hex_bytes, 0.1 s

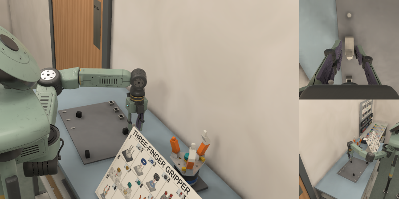R 15 950 1317, 0 100 0, -90 0 -44, 32. Base. Camera 1014, 5 52 85, 100 -9 0

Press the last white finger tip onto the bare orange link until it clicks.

8017F984F800800800BB1800800800
